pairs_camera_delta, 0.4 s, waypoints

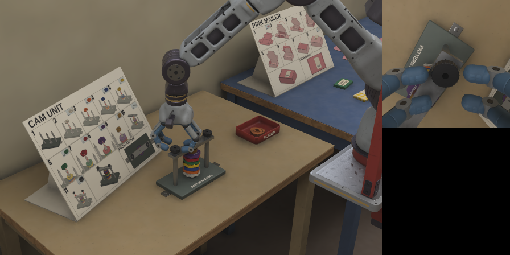R -42 59 1603, -1 87 49, -98 -10 16, 35, tips 18 -25 130, 18 25 130, -18 24 130, -18 -24 130. Base. Camera 1746, 1 -87 -49

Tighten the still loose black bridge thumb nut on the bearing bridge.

position x=-16 y=+3 z=-5 rotation rx=+0.1 ry=-49.9 rz=-28.1 grip=-1 thumb thumb_x=+0 thumb_y=+0 thumb_z=+0 index index_x=+0 index_y=+0 index_z=+0 middle middle_x=+0 middle_y=+1 middle_z=+0 ring ring_x=+0 ring_y=+0 ring_z=+0 | base forward=+0 left=+0 turn_left=+0.0
